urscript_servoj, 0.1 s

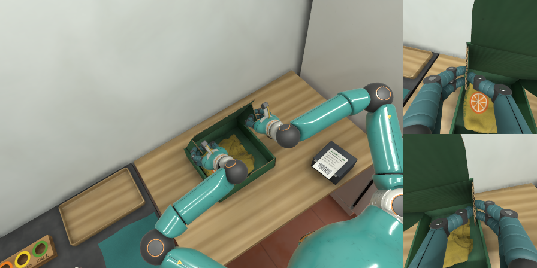R joints 136 64 -83 120 -124 87 8, 599 -110 245, 84 -6 -54, -13 -99 -9, 0, tips 0 0 142, 12 15 146, -12 16 146. L joints 127 64 -72 121 -128 93 3, 600 118 244, 85 8 -53, 13 -99 6, 0, tips 0 3 143, 12 -12 146, -12 -13 145. Torso joints 366. Base. Camera 53 297 1189, 52 -19 -83, -53 -83 -15
servoj([2.3694, 1.1256, -1.4437, 2.1004, -2.1687, 1.5124, 0.1478]) # right
rq_move(255) # right
set_thumb([0.000, 0.000, 0.142]) # right
set_index([0.012, 0.015, 0.146]) # right
set_middle([-0.012, 0.016, 0.146]) # right
servoj([2.2118, 1.1155, -1.2606, 2.1099, -2.2368, 1.6160, 0.0569]) # left
rq_move(255) # left
set_thumb([0.000, 0.003, 0.143]) # left
set_index([0.012, -0.012, 0.146]) # left
set_middle([-0.012, -0.013, 0.145]) # left
set_torso([0.366])
set_base([0.000, 0.000, 0.0000])

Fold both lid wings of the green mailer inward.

servoj([2.3436, 1.1278, -1.4629, 2.1806, -2.2553, 1.5412, 0.2310]) # right
set_thumb([0.000, 0.008, 0.138]) # right
set_index([0.012, 0.003, 0.142]) # right
set_middle([-0.012, 0.009, 0.143]) # right
servoj([2.1868, 1.1222, -1.2764, 2.1915, -2.3134, 1.6379, 0.1280]) # left
set_thumb([0.000, -0.006, 0.138]) # left
set_index([0.012, 0.000, 0.141]) # left
set_middle([-0.012, -0.006, 0.142]) # left
